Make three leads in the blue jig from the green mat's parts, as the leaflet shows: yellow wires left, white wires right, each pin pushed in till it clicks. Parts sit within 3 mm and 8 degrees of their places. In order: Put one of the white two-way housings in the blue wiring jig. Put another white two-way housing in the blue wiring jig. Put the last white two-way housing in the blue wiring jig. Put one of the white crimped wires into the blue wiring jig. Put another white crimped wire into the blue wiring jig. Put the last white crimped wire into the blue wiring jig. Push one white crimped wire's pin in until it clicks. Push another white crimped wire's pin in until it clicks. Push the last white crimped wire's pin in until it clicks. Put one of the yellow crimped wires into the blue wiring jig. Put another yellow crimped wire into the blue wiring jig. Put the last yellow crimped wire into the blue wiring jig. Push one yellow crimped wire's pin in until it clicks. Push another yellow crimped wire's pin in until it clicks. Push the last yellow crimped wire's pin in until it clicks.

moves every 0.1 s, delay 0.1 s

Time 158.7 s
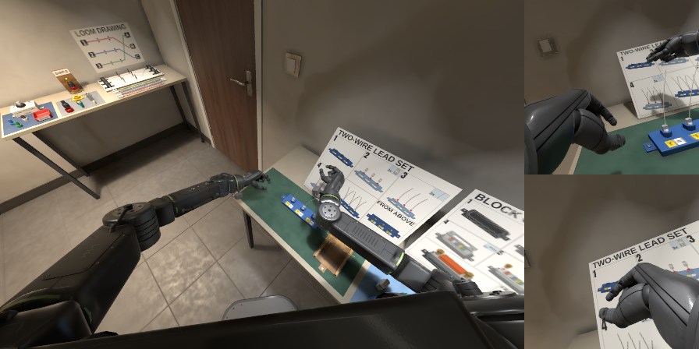C550 R561625362478528593588464532006t512526605i513552606m506537562r492534555l482533550e597612257 L507650360569573500449548429008t513476605i513446605m505463562r492466555l482467550e429595290

R479499518
R485504514500500500500
R491508507
R496508502
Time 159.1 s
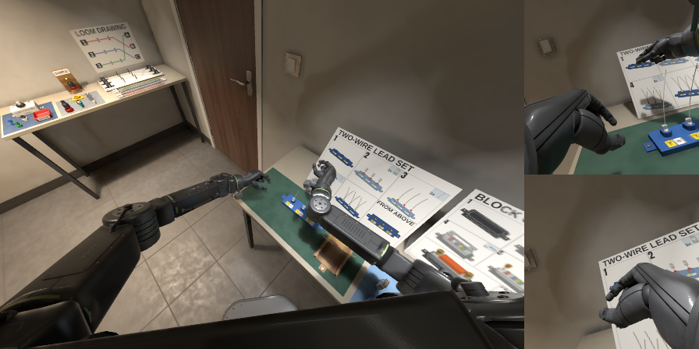C550 R556625367478527594588464531006t512526605i513552606m506537562r492534555l482533550e593614262 L507650360569573500449548429008t513476605i513446605m505463562r492466555l482467550e429595290

R499507499
R499506499
R500506499
R498504501
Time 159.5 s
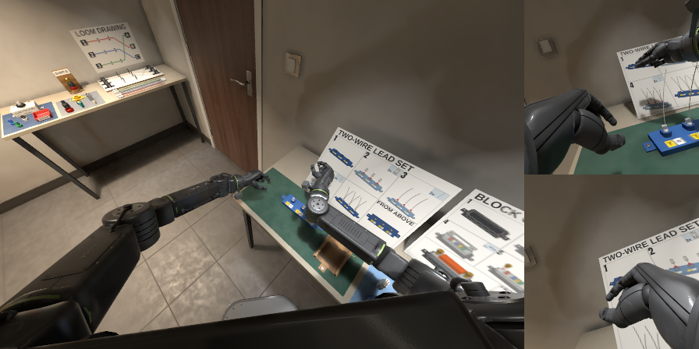C550 R555627367478527594588464532006t512526605i513552606m506537562r492534555l482533550e592614262 L507650360569573500449548429008t513476605i513446605m505463562r492466555l482467550e428595290

R497502502
R496500503
R496500504
R497502503
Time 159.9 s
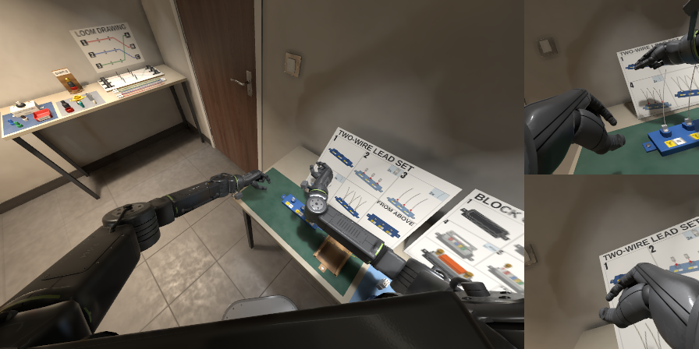C550 R554628368478528593588464532006t512526605i513552606m506537562r492534555l482533550e591615263 L507650360569573500449548429008t513476605i513446605m505463562r492466555l482467550e429595290

R498504502
R498506500
R499507500
R499508500
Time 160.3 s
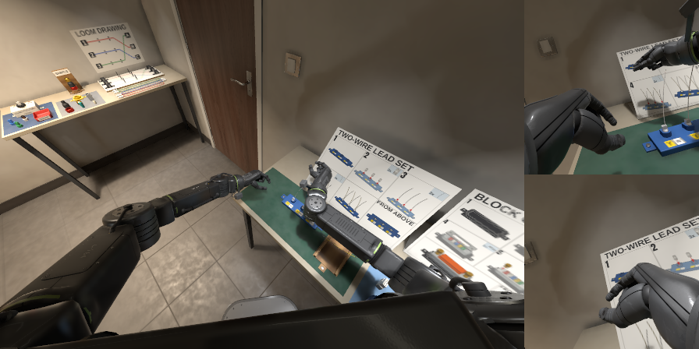C550 R554629369477530593587464533006t512526605i513552606m506537562r492534555l482533550e590615264 L507650361569573500449549429008t513476605i513446605m505463562r492466555l482467550e429595291

R499508501
R499507501
hold
hold
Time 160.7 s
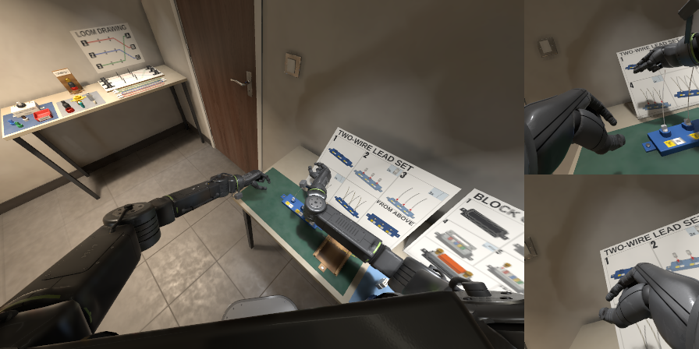C550 R554631369477532592587466534006t512526605i513552606m506537562r492534555l482533550e590615264 L507650361569573500449549429008t513476605i513446605m505463562r492466555l482467550e429595291

hold
hold
R500497500
R500491501
R499484503
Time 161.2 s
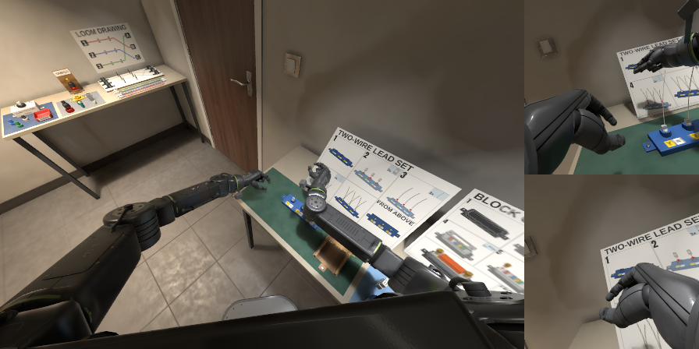C550 R554630369477532592587465534006t512526605i513552606m506537562r492534555l482533550e590615264 L507650361569573500449548429008t513476605i513446605m505463562r492466555l482467550e429595291

R496479505
R490480510
R484486515
R481493519
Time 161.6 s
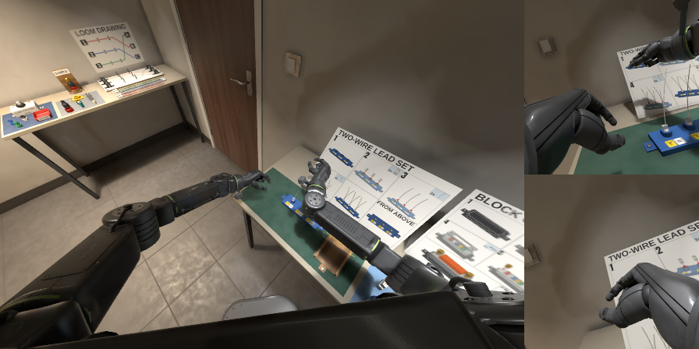C550 R552625371478528593588464532006t512526605i513552606m506537562r492534555l482533550e589615265 L507650360569573500449548429008t513476605i513446605m505463562r492466555l482467550e428595290

R481499519
R486504514e484500516
R492507508
R496508502
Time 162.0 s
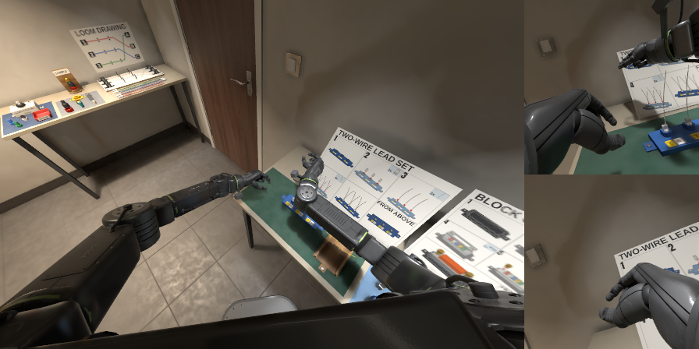C550 R547625377478528594588464532006t512526605i513552606m506537562r492534555l482533550e582616271 L507650360569573500449548429008t513476605i513446605m505463562r492466555l482467550e429595290

R499507500
R500506499
R500505499
R498504500
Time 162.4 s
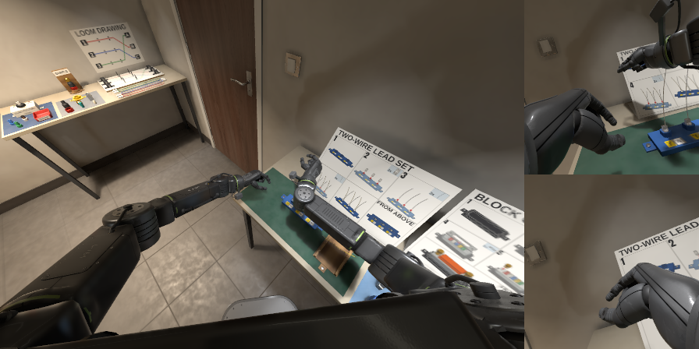C550 R547628378478527594588464532006t512526605i513552606m506537562r492534555l482533550e582616271 L507650360569573500449548429008t513476605i513446605m505463562r492466555l482467550e429595290

R496502501
R494501502
R493501502
R494503502
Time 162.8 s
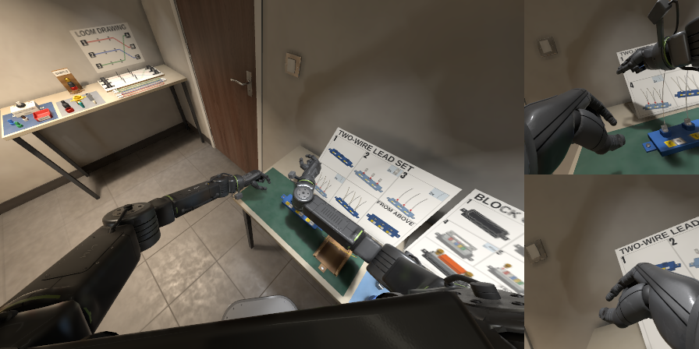C550 R545628378478528593588464532006t512526605i513552606m506537562r492534555l482533550e580616272 L507650360569573500449548429008t513476605i513446605m505463562r492466555l482467550e429595290

R496505501
R498507500
R499508500
R499509500
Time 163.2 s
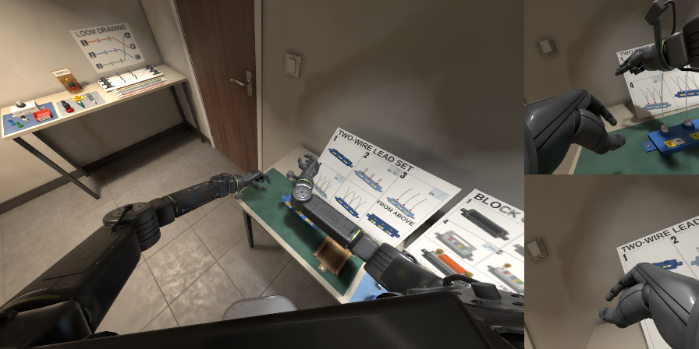C550 R544629379477530593588465533006t512526605i513552606m506537562r492534555l482533550e580616273 L507650361569573500449549429008t513476605i513446605m505463562r492466555l482467550e429595291

R499509501
hold
hold
hold
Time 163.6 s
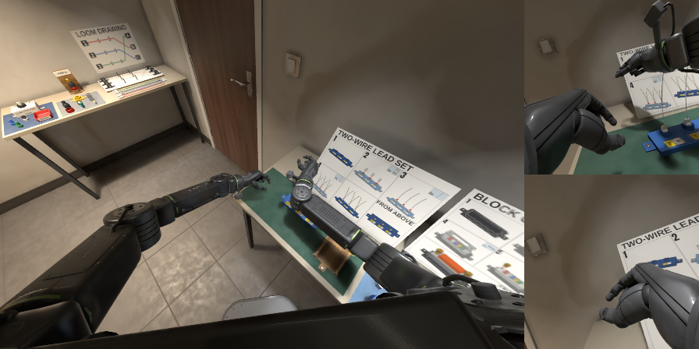C550 R544631379476532592587466534006t512526605i513552606m506537562r492534555l482533550e579617273 L507650361569573500449549429008t513476605i513446605m505463562r492466555l482467550e429595291

hold
hold
R501497500 L490499503500498500500
R501489500 L478499506500495500500
R499479498 L462499511500492500500
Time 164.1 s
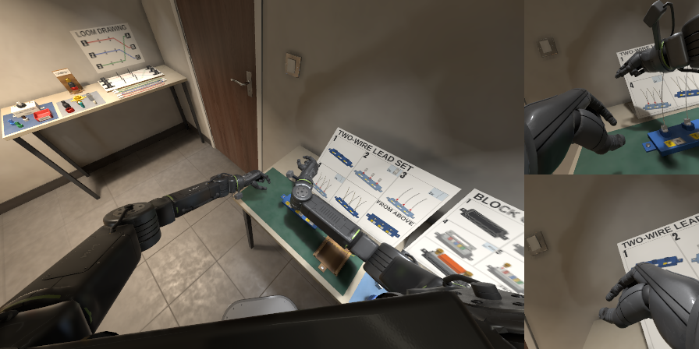C550 R544630379476533592587466535006t512526605i513552606m506537562r492534555l482533550e579617273 L505650361569573501450548429008t513476605i513446605m505463562r492466555l482467550e428595291

R497471496 L452498513500490500500
R495470494 L453497512500490500500
R494474493 L461497509501492500500
R496483494 L475498506
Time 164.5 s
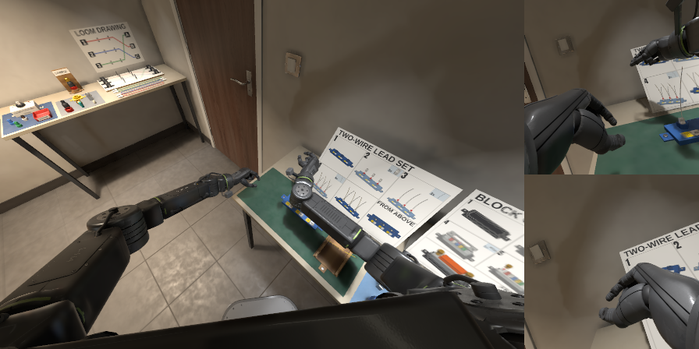C550 R543623378478529593588464532006t512526605i513552606m506537562r492534555l482533550e580616272 L492649365568573508457548424008t513476605i513446605m505463562r492466555l482467550e420595287

L487499503500497500500
hold
hold
hold
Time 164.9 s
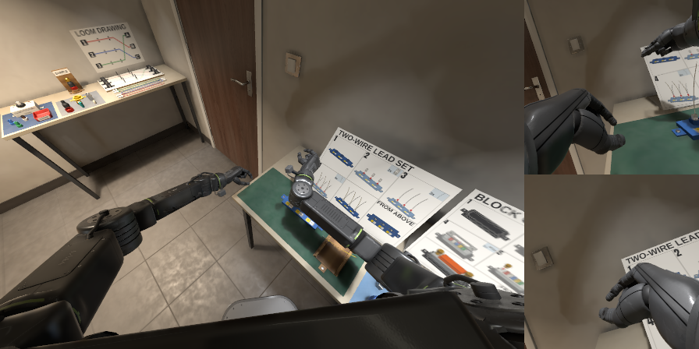C550 R542620377478528593588464532006t512526605i513552606m506537562r492534555l482533550e580616272 L487649366568573510460548422008t513476605i513446605m505463562r492466555l482467550e419594286

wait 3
L501499498
L502499498
hold
hold
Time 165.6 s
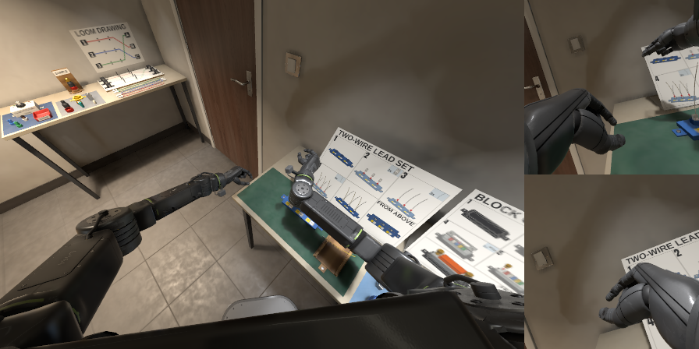C550 R542620377478528594588464532006t512526605i513552606m506537562r492534555l482533550e580616272 L488649366568573510460548422008t513476605i513446605m505463562r492466555l482467550e419595286

hold
hold
B501502497
B502509486
B504519471
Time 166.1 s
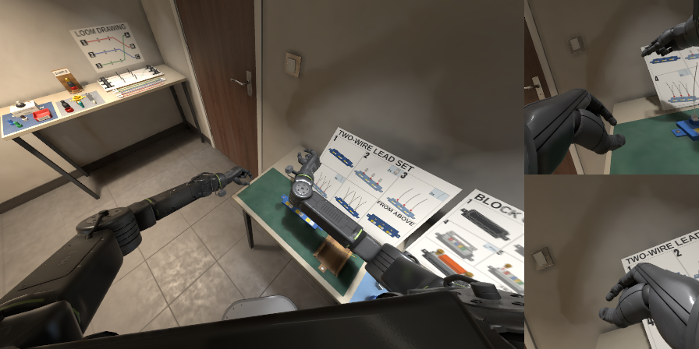C550 R542620377478528594588464532006t512526605i513552606m506537562r492534555l482533550e580616272 L488649366568573510460548422008t513476605i513446605m505463562r492466555l482467550e419595286

B507529456
B510537444
B513544434
L499500500 B514548427
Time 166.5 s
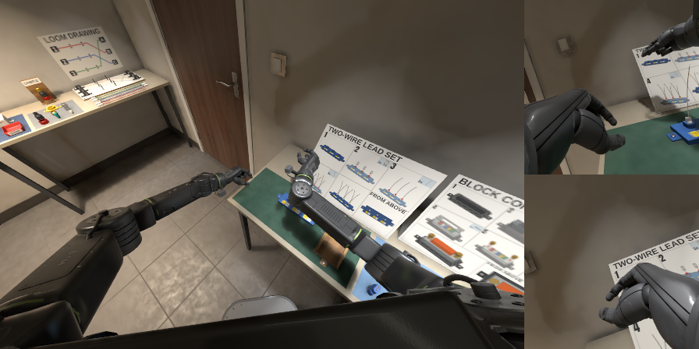C550 R542620377478527594588464532006t512526605i513552606m506537562r492534555l482533550e579616272 L487649366568573510460548422008t513476605i513446605m505463562r492466555l482467550e418595287

B515549424
B514549424
B513546428
B512542436
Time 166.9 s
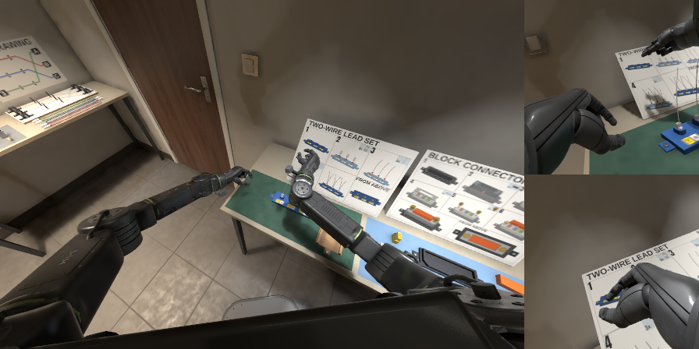C550 R543620377478528593588464532006t512526605i513552606m506537562r492534555l482533550e579616270 L488649366568573510460548422008t513476605i513446605m505463562r492466555l482467550e419595289

B510535447
B507527459
B504517474
hold
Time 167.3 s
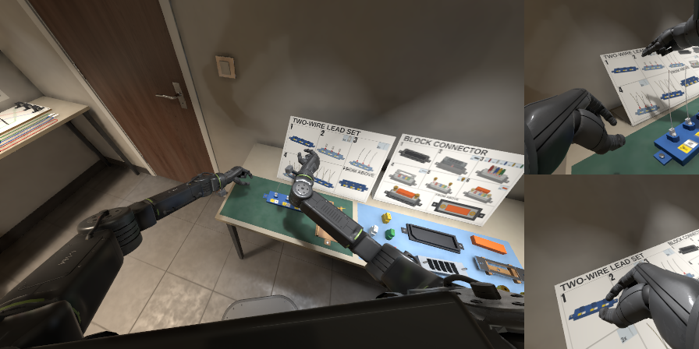C550 R543620377478528593587463532006t512526605i513552606m506537562r492534555l482533550e581616271 L488650366568573510460548422008t513476605i513446605m505463562r492466555l482467550e420594287

hold
hold
hold
hold
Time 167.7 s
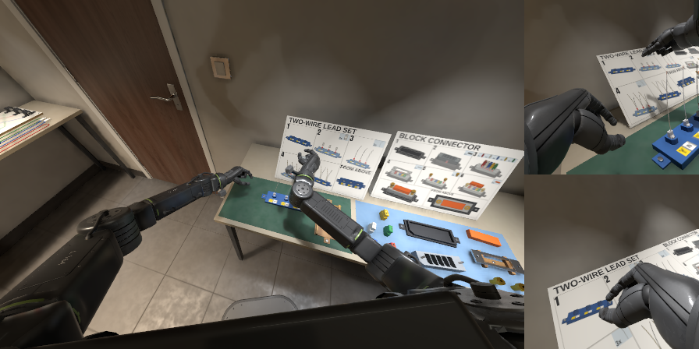C550 R542620377478527594588464532006t512526605i513552606m506537562r492534555l482533550e580616272 L488649366568573510460548422008t513476605i513446605m505463562r492466555l482467550e419595287

R499498499501499500500t500501500i500499500
R499489497504496499500t501503499i501496499
R500478495509492499500t501511497i502489497m500500499r500500499l501500499
R499463491515485498500t500503499i500497499m499500500r499500500l501500500
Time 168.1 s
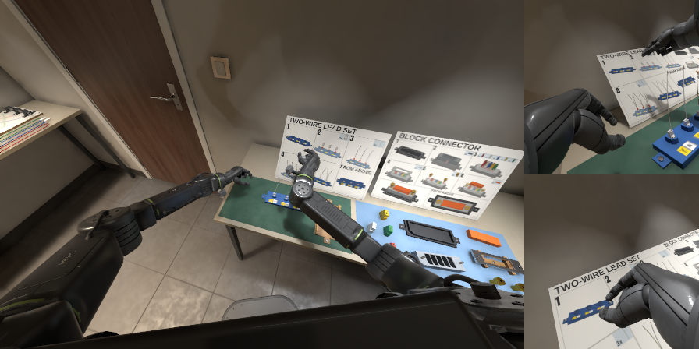C550 R543618377476526594587463533002t513528604i513549605m506537562r492534555l482533550e582616271 L488649366568573510460548422008t513476605i513446605m505463562r492466555l482467550e419595286

R498453487519479497500t501509497i501492497m500500499r500500499l500500499
R494451482519472495500t500496502i499505502m500500501r500500501l500500501
R490455477517468494500t500501500i500498500m500499500r501500500l500501500
R486466471512465492500t500502499i500497499m500500497r500500497l501500498
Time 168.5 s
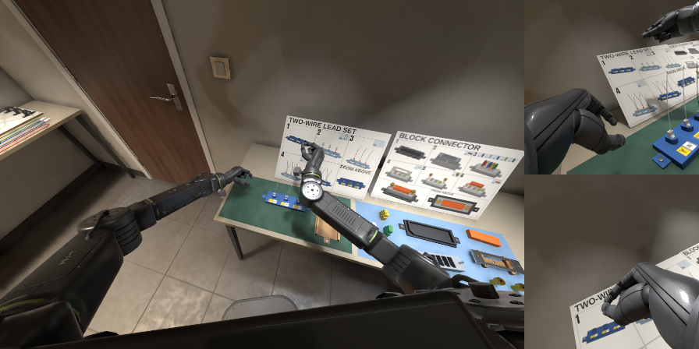C550 R541604373456510589577453543000t513532603i514546604m505537562r492534555l482533550e594610269 L488649366568573510460548422008t513476605i513446605m505463562r492466555l482467550e419595286

R483477467507464491500t500498501i500503501m500500501r500500501l500500501e547464492
R483490463502464489500m500500501r500500501l500500501e545461492
R484501460497464487500
R487514457492465485500
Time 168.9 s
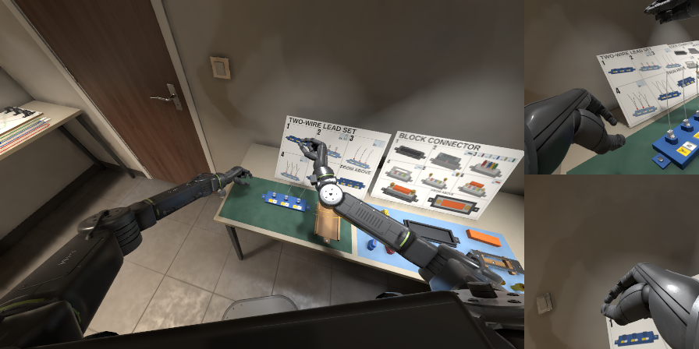C550 R535597363428510568552443563000t513530604i514548605m505537562r492534555l482533550e608599266 L488649366568573510460548422008t513476605i513446605m505463562r492466555l482467550e419595287

R490524456487467483500
R495535455483471481500
R500542454481474479500
R506550454479477477500
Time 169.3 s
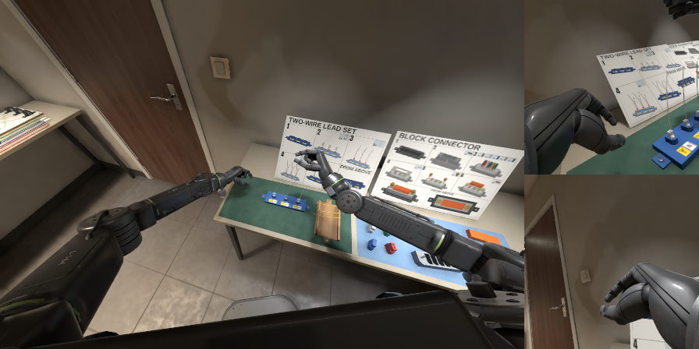C550 R531604351413527542522444580000t513530605i514549606m505537562r492534555l482533550e616590264 L488649366568573510460548422008t513476605i513446605m505463562r492466555l482467550e419595287

R511555455478480475500
R517560457477484473500
R522562459478487472500
R528563463479491470500
